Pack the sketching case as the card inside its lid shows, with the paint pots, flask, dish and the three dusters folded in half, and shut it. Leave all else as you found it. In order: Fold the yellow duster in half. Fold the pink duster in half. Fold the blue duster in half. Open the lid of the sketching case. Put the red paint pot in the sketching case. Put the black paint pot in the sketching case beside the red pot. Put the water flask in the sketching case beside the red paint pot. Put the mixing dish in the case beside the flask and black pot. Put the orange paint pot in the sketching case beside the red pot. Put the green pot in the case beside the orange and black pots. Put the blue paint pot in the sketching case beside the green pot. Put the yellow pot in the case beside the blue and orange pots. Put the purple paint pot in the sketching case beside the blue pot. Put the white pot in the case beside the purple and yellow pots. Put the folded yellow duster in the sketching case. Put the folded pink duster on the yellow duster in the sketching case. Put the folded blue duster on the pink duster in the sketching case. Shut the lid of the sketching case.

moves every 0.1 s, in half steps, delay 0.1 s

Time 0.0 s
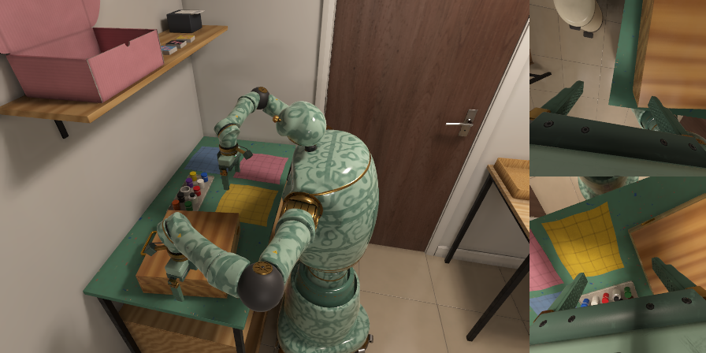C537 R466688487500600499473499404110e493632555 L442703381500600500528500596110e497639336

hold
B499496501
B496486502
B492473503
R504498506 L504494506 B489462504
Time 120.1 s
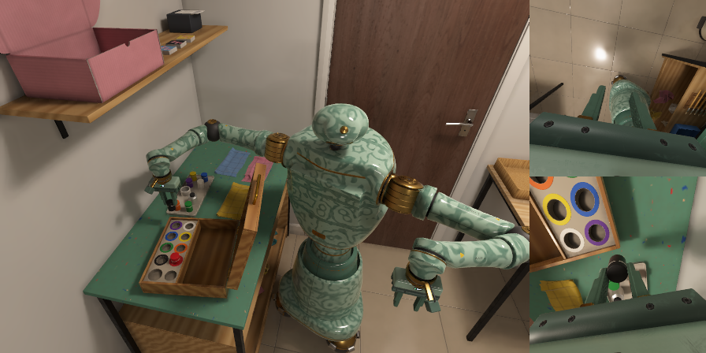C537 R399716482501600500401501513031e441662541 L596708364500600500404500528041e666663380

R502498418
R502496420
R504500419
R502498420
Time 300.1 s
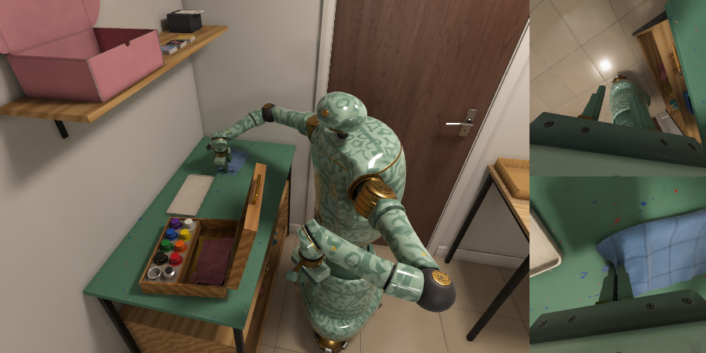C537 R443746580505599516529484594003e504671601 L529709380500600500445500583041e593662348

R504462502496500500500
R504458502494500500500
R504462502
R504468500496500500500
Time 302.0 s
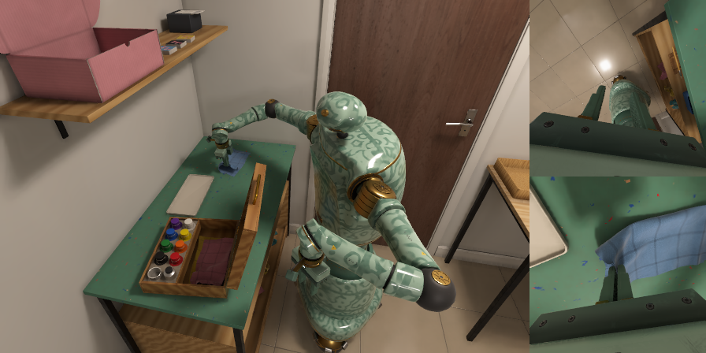C537 R445736581503599511529488595002e508667604 L529708380500600500445500583041e593662348

R496532498
R496532498
R498526496
R500516496500500502513
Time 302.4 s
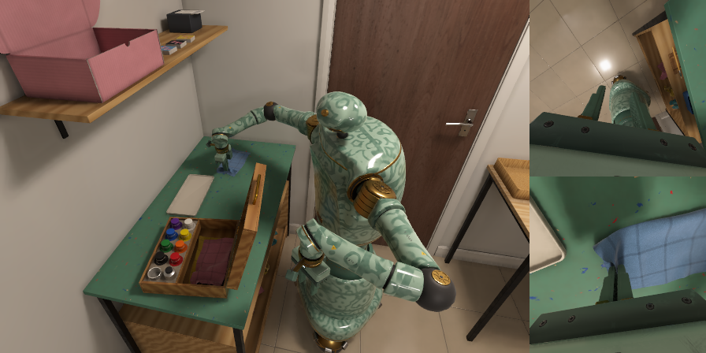C537 R443743580503599510529489595002e506670603 L529708380500600500445500583041e593662348

R500506494498500502500
R497500492496500500523
R497496492494500500500
R500494494494500502514
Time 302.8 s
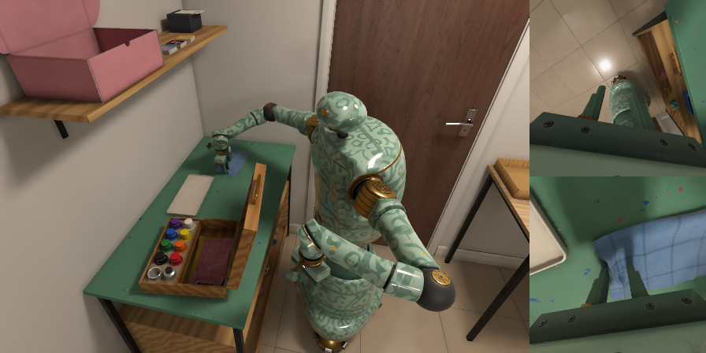C537 R443745579503600508529491595030e506671603 L529708380500600500445500583041e593662348

R500496494496500502500
R500498496496500502512
R500498494496500500500
R500498496496500500500
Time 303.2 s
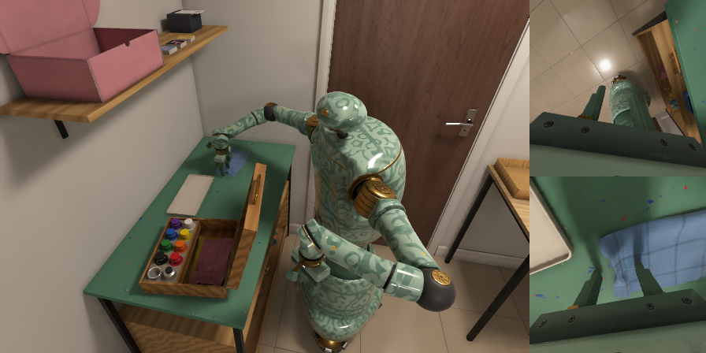C537 R443744578501600505529495596056e507671603 L529708380500600500445500583041e593662348

hold
R500500500
hold
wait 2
R505502508500500500496
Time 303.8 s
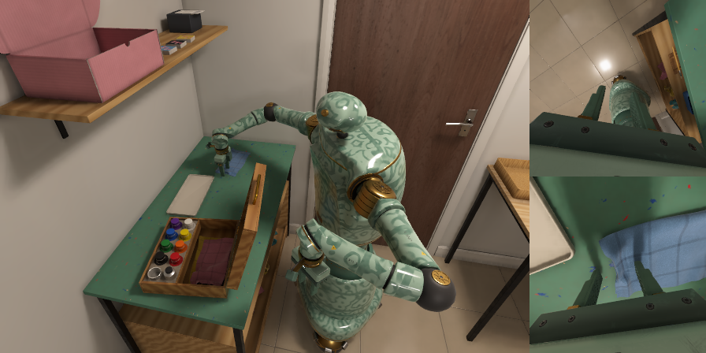C537 R442744577501600504529496596056e507671603 L529708380500600500445500583041e593662348

R505504514
R505504512
R502502504
hold
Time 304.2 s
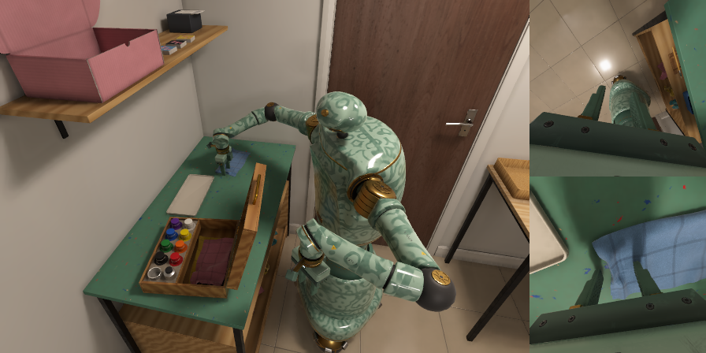C537 R443745579501600504529496596052e508671604 L529708380500600500445500583041e593662348

hold
R500500500
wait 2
R502502500
R502504500
R500506500
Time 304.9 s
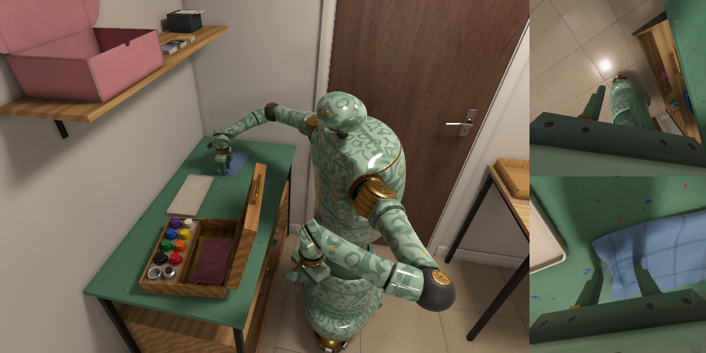C537 R443745579501600504529496596052e508671604 L529708380500600500445500583041e593662348

R500506500
R500508500
hold
hold
hold
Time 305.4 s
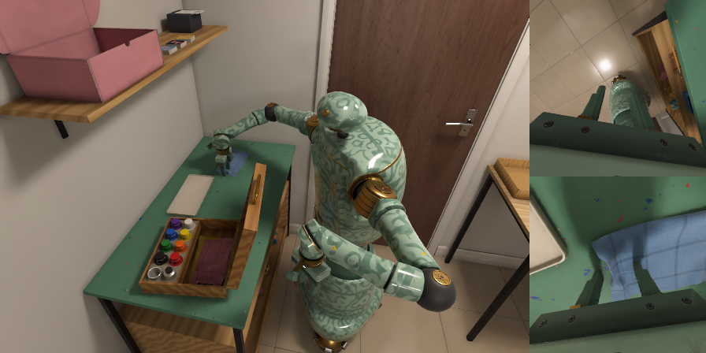C537 R443746579501600503529497596051e507672604 L529708380500600500445500583041e593662348

hold
R500508502500500500500
R500508502498500500500
hold
hold
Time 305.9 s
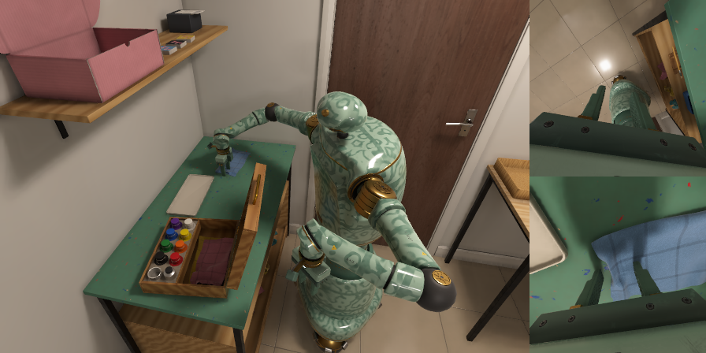C537 R443746579500600502529498596051e508672604 L529708380500600500445500583041e593662348

hold
R502508504500500500495
R502508506500500500489
R503508508
R503508508502500498493
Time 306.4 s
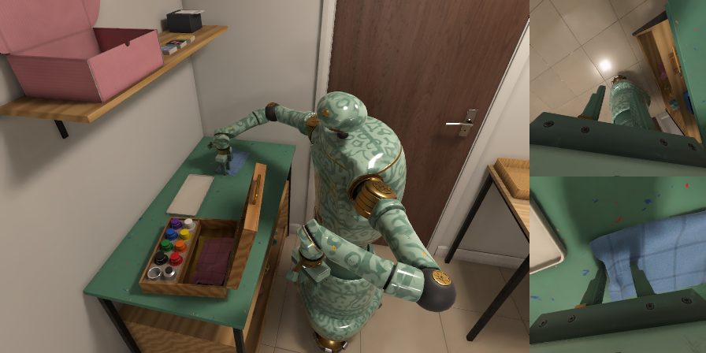C537 R443746580500600502529498596040e508672604 L529708380500600500445500583041e593662348

R505508510
R505508508500500500494
R505508510
R505508510502502500495
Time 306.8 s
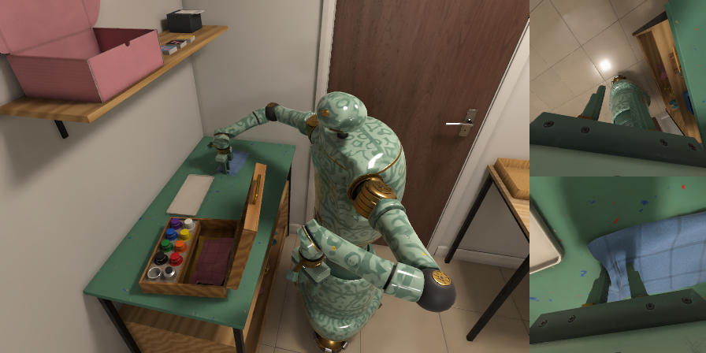C537 R444746581500600503529497596027e509672605 L529709380500600500445500583041e593662348

R505508512
R505508510502500498494
R505506512
R505508510502500498497
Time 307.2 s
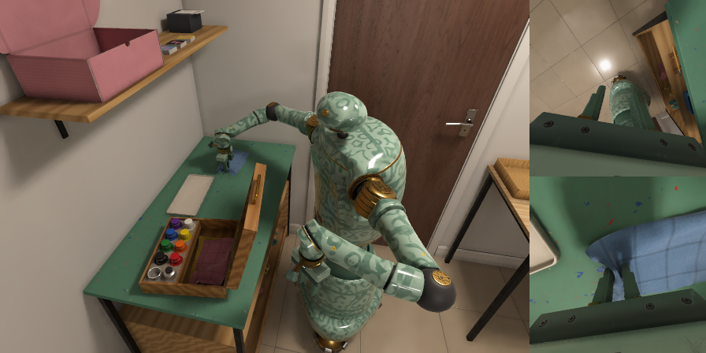C537 R444746582500600504529496596015e509671605 L529708380500600500445500583041e593662348

R505506510504500498500
R505506510504500498494
R505506510504500498494
R505508512504500498500
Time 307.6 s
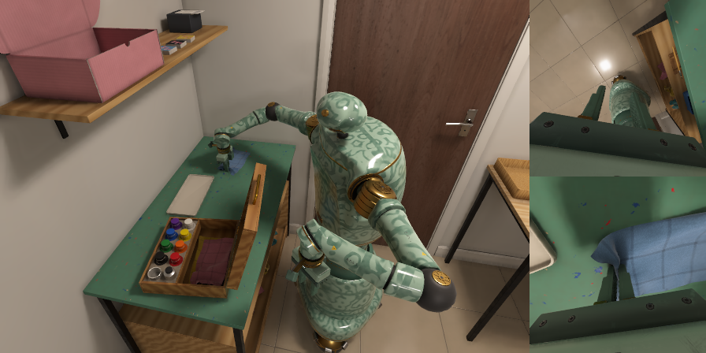C537 R444746583501600505529494596006e509671605 L529709380500600500445500583041e593662348

R505506510504500498500
R505506510506500498500
R505506508504500500490
hold
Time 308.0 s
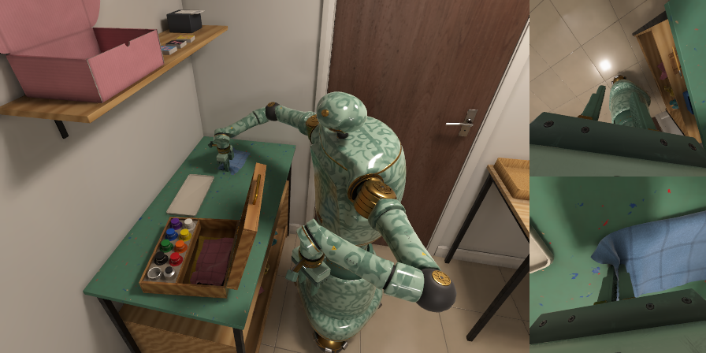C537 R445746584502600508529492595006e509671605 L529708380500600500445500583041e593662348

hold
hold
hold
R504496506
R504486506500502498500
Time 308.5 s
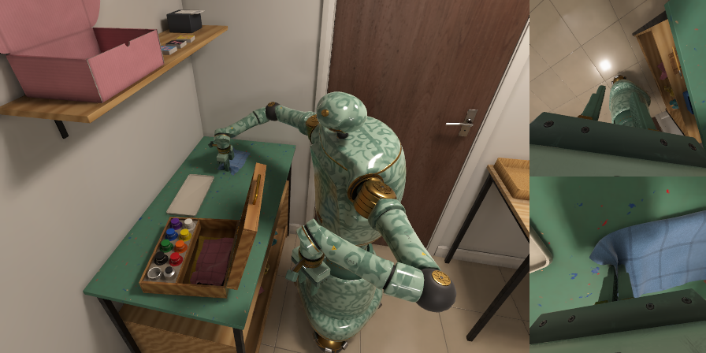C537 R445746584502600508529492595004e509671605 L529709380500600500445500583041e593662348

R504470502496500500500
R504460498496500500500
R504456500496500500500
R504458500496500500500
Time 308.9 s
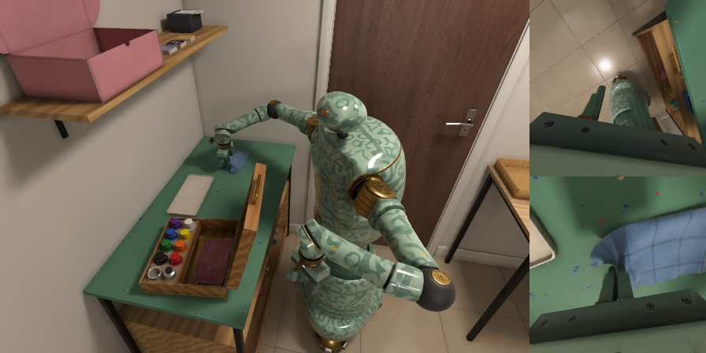C537 R446739585502600506529493595004e511669607 L529708380500600500445500583041e593662348

R504466500496500500500
R504476500
R502488500
hold
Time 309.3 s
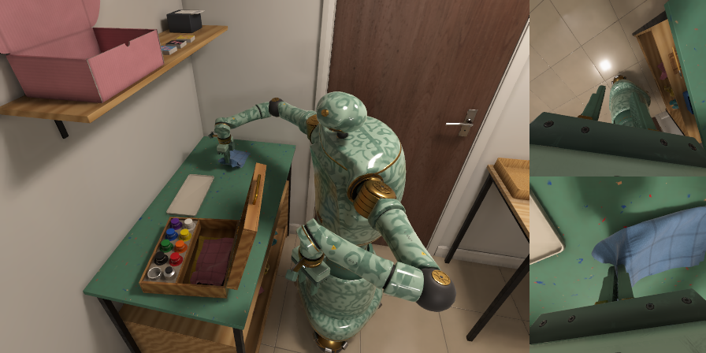C537 R446733585501600504529496596004e513667608 L529708380500600500445500583041e593662348

hold
hold
R504490496498500500500
R507478489
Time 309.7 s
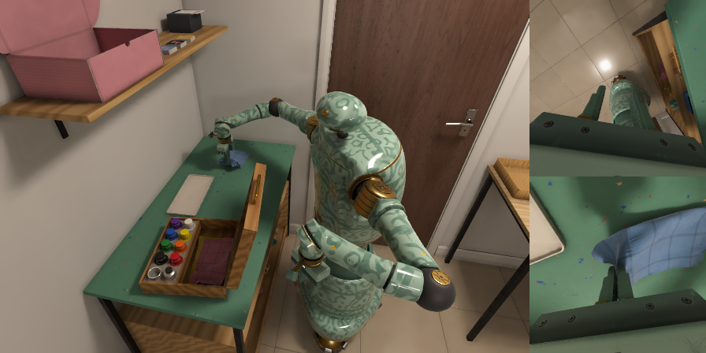C537 R446733585502600504529496596004e513667608 L529708380500600500445500583041e593662348

R509468483498502500500
R511462481496502500500
R513460481496502500500
R515458479496502500500
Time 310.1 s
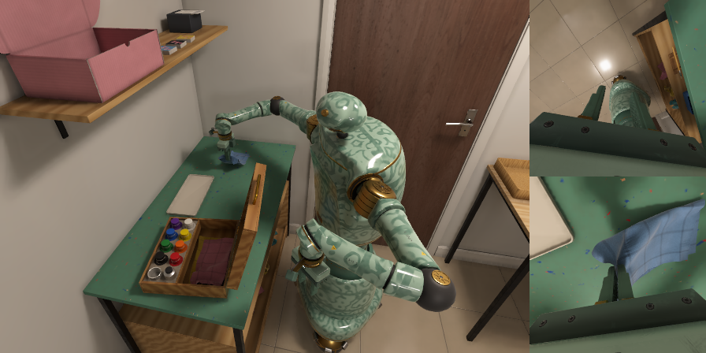C537 R448725581501600502530498595004e514665609 L529708380500600500445500583041e593662348

R512458477496502500500
R514460477496504500500
R515462479496504500500
R517462479496504500500
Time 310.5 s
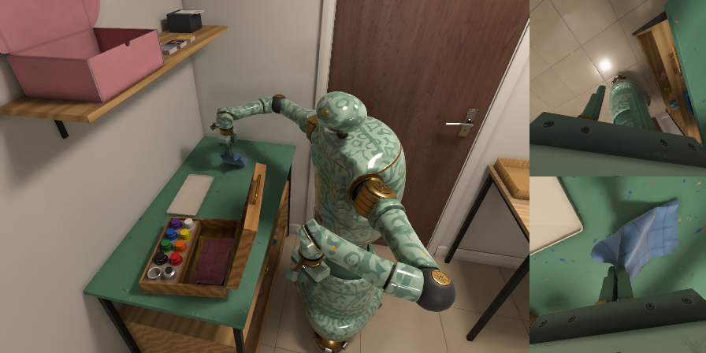C537 R451716576500600499532501595004e516663610 L529708380500600500445500583041e593662348

R516462477496504502500
R516462477494504502500
R518462477494504500500
R520462477494504500500
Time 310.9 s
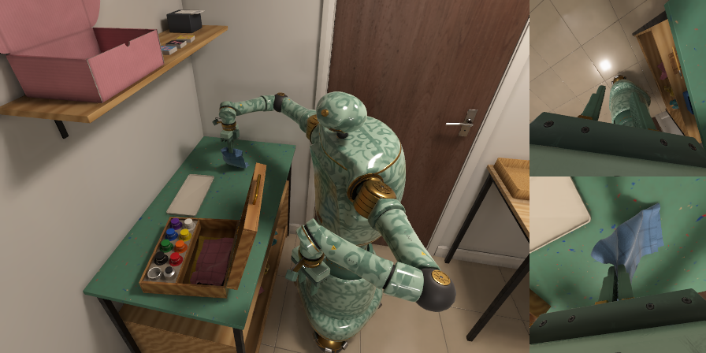C537 R455708572499600496535504594004e517662611 L529708380500600500445500583041e593662348

R520462477494504500500
R521462478494504502500
R521464478494504502500
R523464478494506502500
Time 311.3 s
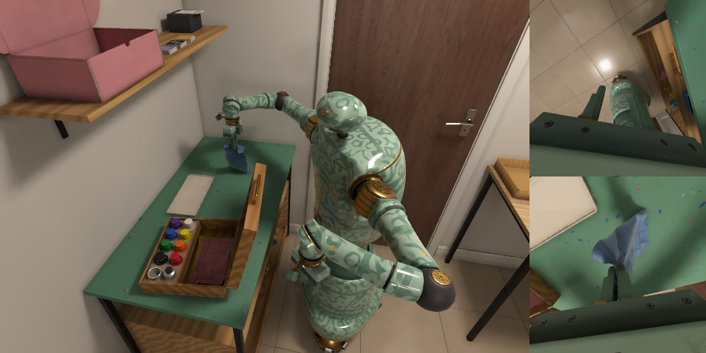C537 R459700567497600492537508592004e519660612 L529708380500600500445500583041e593662348

R525466478494506502500
R525466478492506503500
R527466478492506503500
R527464478492506503500
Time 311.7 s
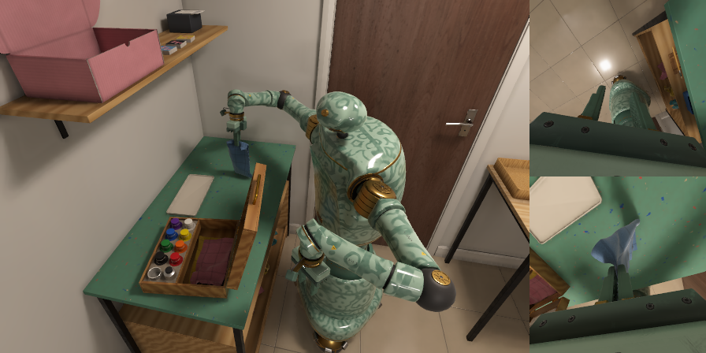C537 R465693562494599488541514590004e521659613 L529708380500600500445500583041e593662348

R525464478492506503500
R527466480492506503500
R527466480492508505500
R527466480492508505500
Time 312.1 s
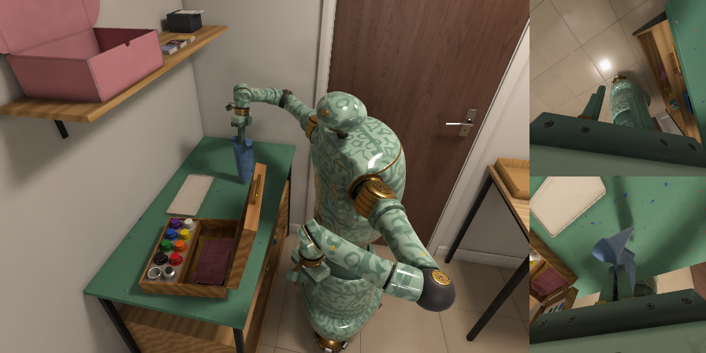C537 R470685558491598483545520587004e523659614 L529708380500600500445500583041e593662348

R527466478492506503500
R527466478492506503500
R527464480492506503500
R525466480494506502500
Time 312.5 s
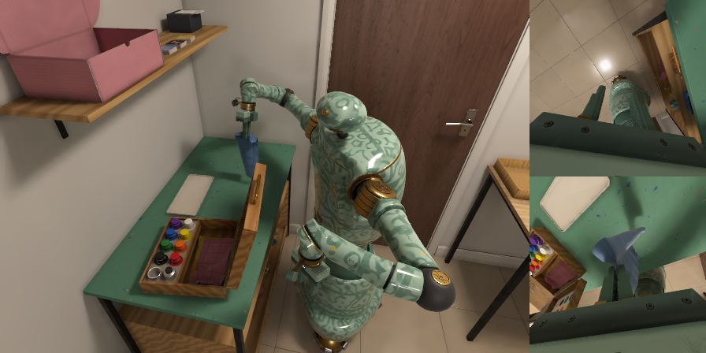C537 R476678553487597478549526583004e525658615 L529708380500600500445500583041e593662348

R521474484494504502500
R515482489
R508492495498502500500
hold
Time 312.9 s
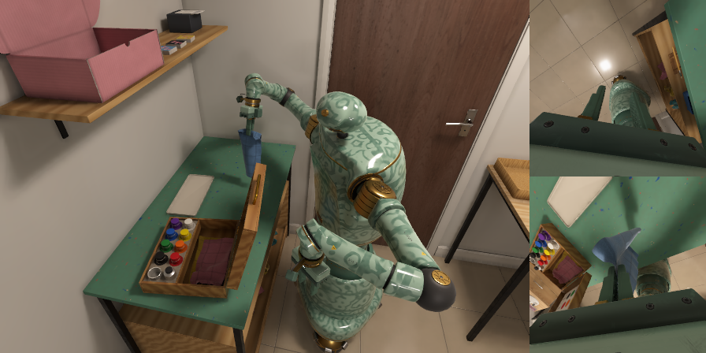C537 R480673550485596475551529581004e525657615 L529708380500600500445500583041e593662348

hold
hold
hold
hold
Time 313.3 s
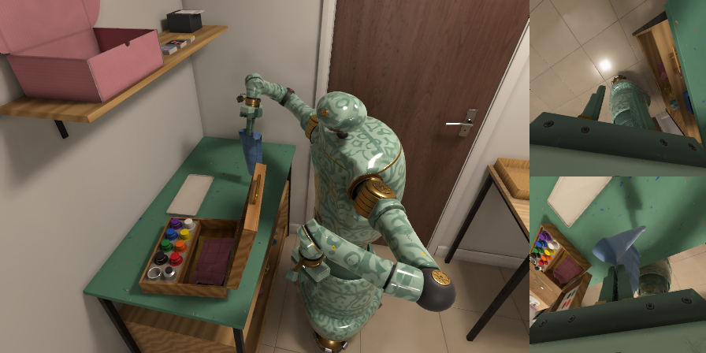C537 R480673550485596475551529581004e525657615 L529708380500600500445500583041e593662348

hold
hold
hold
hold
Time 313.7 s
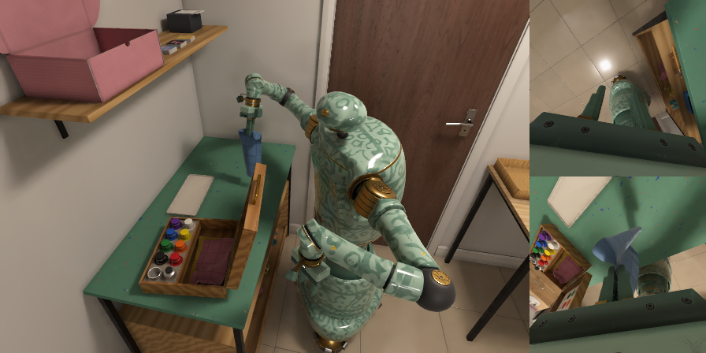C537 R480673550485596475551529581004e525657615 L529708380500600500445500583041e593662348

B501499503
B504498515
B508496531
B512493545
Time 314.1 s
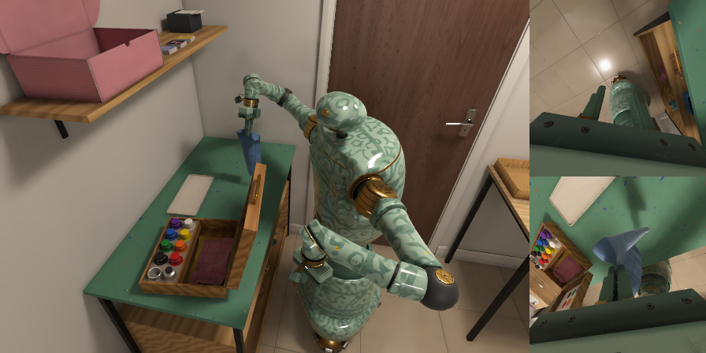C537 R477673547486596474548529582004e522657614 L532708379500600500442500582041e595662348

B515492556
B517491565
B518490568
B519490569
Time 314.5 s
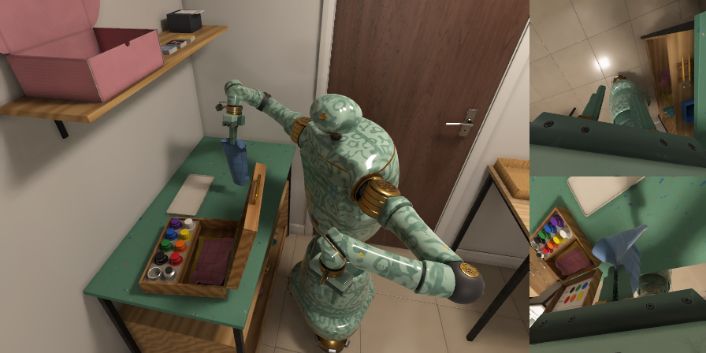C537 R461673528490596473534529590004e496657602 L544708371500600500429500570041e611662352

B517491564
B515492555
B511494542
B507496528
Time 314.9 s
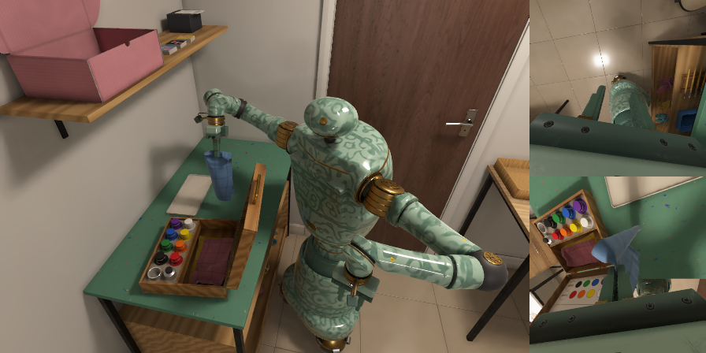C537 R449673505496596471517529594004e468657584 L558708366500600500417500556041e629662360

B503498513
hold
hold
hold
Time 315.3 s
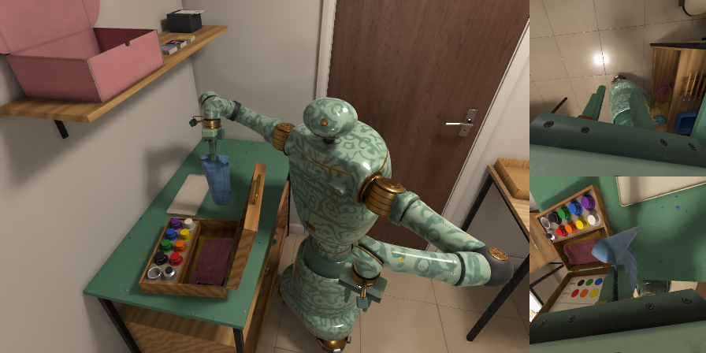C537 R447673500496596471513529595004e462657578 L562708366500600500415500553041e634662362

hold
hold
hold
hold
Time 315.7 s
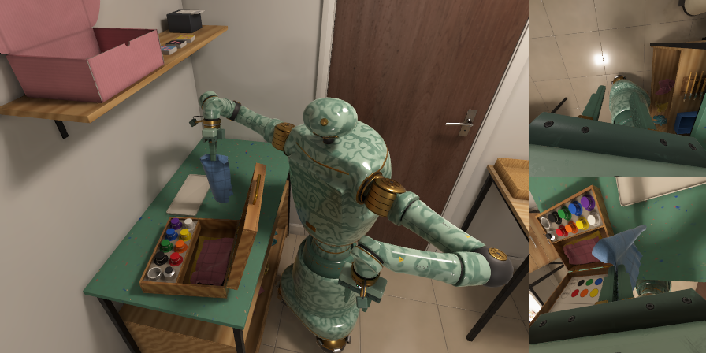C537 R447673500496596471514529595004e462657578 L562708366500600500415500553041e633662362

hold
hold
hold
hold
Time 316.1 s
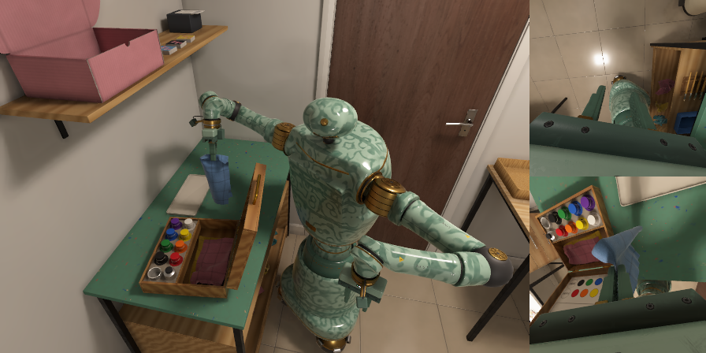C537 R447673501496596471514529595004e462657578 L562708366500600500415500553041e633662362

hold
hold
hold
hold
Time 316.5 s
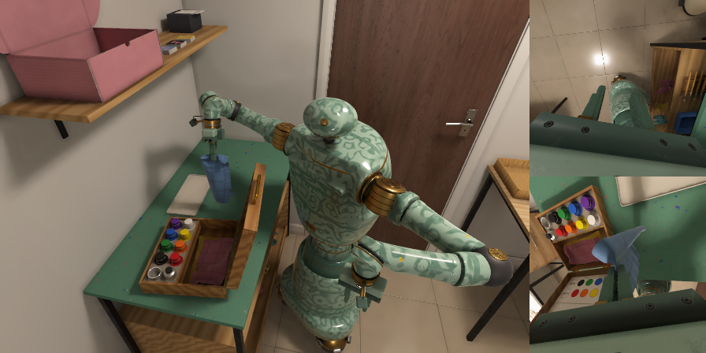C537 R447673501496596471514529595004e462657578 L562708366500600500415500553041e633662362

hold
hold
hold
hold
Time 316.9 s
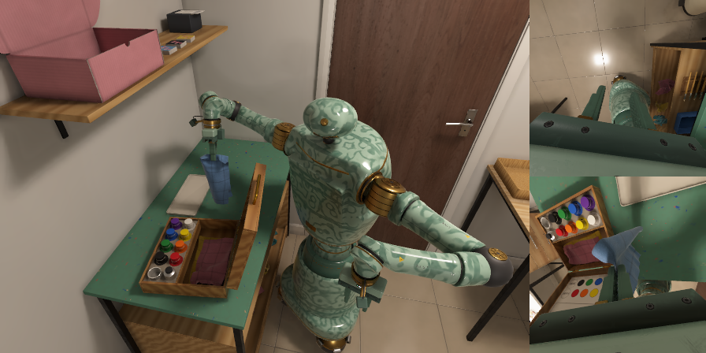C537 R447673500496596471514529595004e462657578 L562708366500600500415500553041e633662362

hold
hold
hold
hold
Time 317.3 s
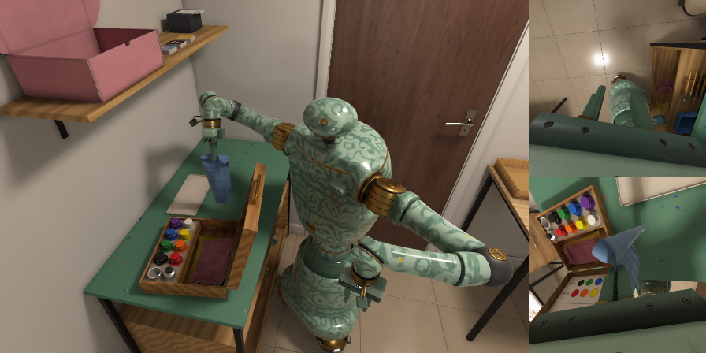C537 R447673500496596471514529595004e462657578 L562708366500600500415500553041e633662362

hold
hold
hold
hold
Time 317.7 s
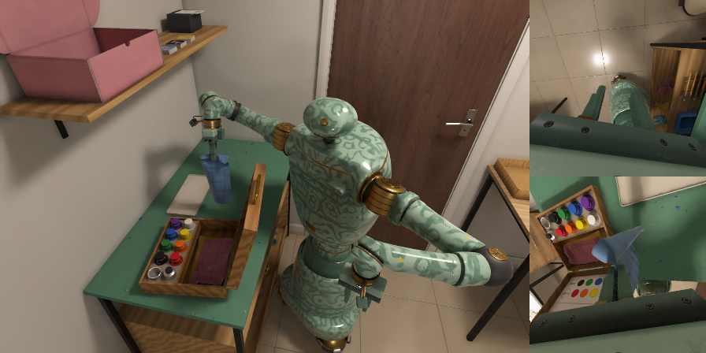C537 R447673500496596471514529595004e462657578 L562708366500600500415500553041e633662362

hold
hold
hold
R499498492500498500500
R499498480
